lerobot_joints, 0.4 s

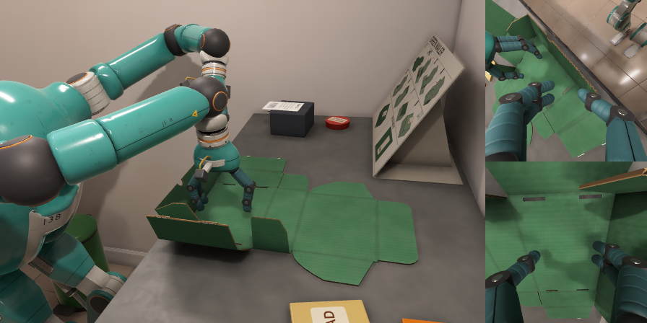R joints 127 45 -77 78 103 -89 -118, 575 -23 890, 0 11 -99, -100 0 0, 80, tips 0 -49 146, 12 48 147, -12 48 147. L joints 132 87 -84 110 127 -66 -1, 496 143 961, 7 -53 -84, -63 63 -45, 35, tips 0 26 145, 12 -25 147, -12 -26 146. Torso joints 328. Base. Camera 829 -660 1321, -28 85 -44, 96 28 -7
{"right_j1.pos": 127.3, "right_j2.pos": 44.7, "right_j3.pos": -77.0, "right_j4.pos": 78.0, "right_j5.pos": 103.2, "right_j6.pos": -88.9, "right_j7.pos": -117.9, "right_grip.pos": 63, "right_thumb_x.pos": 0.0, "right_thumb_y.pos": -49.1, "right_thumb_z.pos": 145.7, "right_index_x.pos": 11.5, "right_index_y.pos": 48.1, "right_index_z.pos": 147.1, "right_middle_x.pos": -11.5, "right_middle_y.pos": 47.6, "right_middle_z.pos": 146.8, "left_j1.pos": 131.6, "left_j2.pos": 87.0, "left_j3.pos": -83.6, "left_j4.pos": 110.2, "left_j5.pos": 126.8, "left_j6.pos": -65.6, "left_j7.pos": -0.9, "left_grip.pos": 28, "left_thumb_x.pos": 0.0, "left_thumb_y.pos": 26.3, "left_thumb_z.pos": 145.2, "left_index_x.pos": 11.5, "left_index_y.pos": -25.5, "left_index_z.pos": 146.6, "left_middle_x.pos": -11.5, "left_middle_y.pos": -25.6, "left_middle_z.pos": 146.4, "t1.pos": 328.2, "forward.pos": 0.0, "left.pos": 0.0, "turn_left.pos": 0.0}

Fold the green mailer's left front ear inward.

{"right_j1.pos": 124.0, "right_j2.pos": 44.3, "right_j3.pos": -77.5, "right_j4.pos": 79.1, "right_j5.pos": 100.8, "right_j6.pos": -86.1, "right_j7.pos": -117.6, "right_grip.pos": 64, "right_thumb_x.pos": 0.0, "right_thumb_y.pos": -49.4, "right_thumb_z.pos": 145.7, "right_index_x.pos": 11.5, "right_index_y.pos": 48.5, "right_index_z.pos": 147.0, "right_middle_x.pos": -11.5, "right_middle_y.pos": 47.8, "right_middle_z.pos": 146.8, "left_j1.pos": 126.8, "left_j2.pos": 93.4, "left_j3.pos": -86.9, "left_j4.pos": 120.2, "left_j5.pos": 119.3, "left_j6.pos": -55.3, "left_j7.pos": 19.9, "left_grip.pos": 28, "left_thumb_x.pos": 0.0, "left_thumb_y.pos": 26.2, "left_thumb_z.pos": 145.5, "left_index_x.pos": 11.5, "left_index_y.pos": -25.9, "left_index_z.pos": 146.3, "left_middle_x.pos": -11.5, "left_middle_y.pos": -26.0, "left_middle_z.pos": 146.2, "t1.pos": 328.0, "forward.pos": 0.0, "left.pos": 0.0, "turn_left.pos": 0.0}
